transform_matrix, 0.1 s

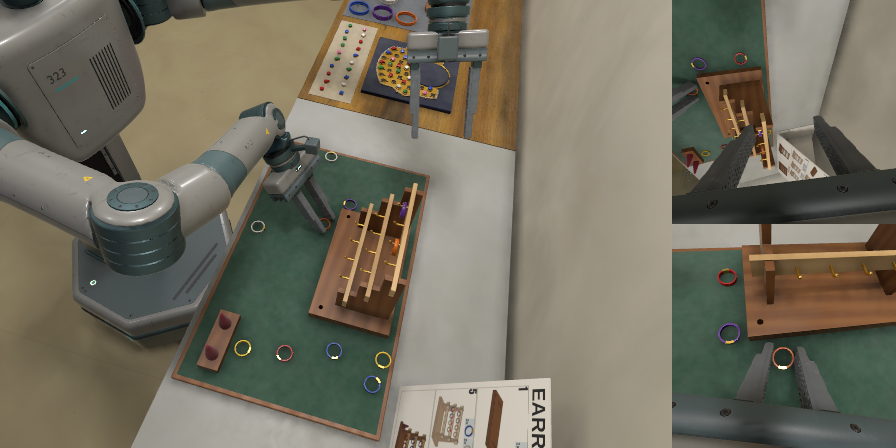R 623 64 30, 57 -4 -82, -6 -100 0, 30. L 782 195 281, 34 -46 -82, 92 34 20, 82. Base. Camera 826 -407 828, -19 50 -84, 89 45 7
right matrix: 0.817 -0.058 0.574 0.623 -0.045 -0.998 -0.037 0.064 0.575 0.004 -0.818 0.030; gripper: 0.030
left matrix: -0.189 0.920 0.343 0.782 0.824 0.338 -0.455 0.195 -0.535 0.196 -0.822 0.281; gripper: 0.082
base: 0.000 0.000 0.000

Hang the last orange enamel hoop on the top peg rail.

right matrix: 0.817 -0.058 0.574 0.623 -0.045 -0.998 -0.037 0.064 0.575 0.004 -0.818 0.036; gripper: 0.000
left matrix: -0.188 0.920 0.343 0.782 0.823 0.338 -0.456 0.194 -0.536 0.197 -0.821 0.281
